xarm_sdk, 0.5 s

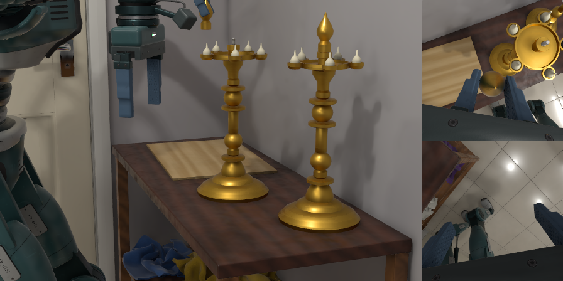R 300 -389 1020, 1 0 -100, -33 -94 0, 110. L 439 216 1142, 40 -13 -91, -33 -94 -1, 33. Base. Camera 341 -1462 1199, 6 97 -22, 100 -7 0
right.set_servo_cartesian([300.4, -388.7, 1020.3, -179.7, -0.2, -19.3])
right.set_gripper_position(850)
left.set_servo_cartesian([439.1, 215.6, 1142.0, -179.7, -25.1, -19.3])
left.set_gripper_position(253)
base.move(0.0, 0.0, 0.0)

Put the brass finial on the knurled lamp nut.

right.set_servo_cartesian([300.6, -388.9, 1020.0, -179.7, -0.2, -19.3])
left.set_servo_cartesian([486.9, 113.7, 1139.9, -180.4, -24.8, -10.7])
left.set_gripper_position(0)
base.move(-0.1, 0.1, 0.0)
